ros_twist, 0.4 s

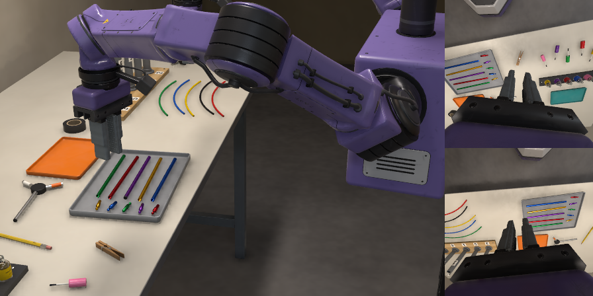R 556 -121 261, 2 0 -100, -25 97 0, 17. L 525 306 225, 0 0 -100, 21 98 0, 20. Camera -35 1165 712, 33 -83 -44, -93 -36 -2

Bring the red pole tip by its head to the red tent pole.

right_twist: {linear: {x: -0.020, y: 0.192, z: -0.136}, angular: {x: 0.03, y: -0.07, z: 0.97}}
right_gripper: {position: 0.017}
left_twist: {linear: {x: 0.081, y: -0.053, z: -0.080}, angular: {x: 0.00, y: -0.01, z: -0.81}}
left_gripper: {position: 0.020}
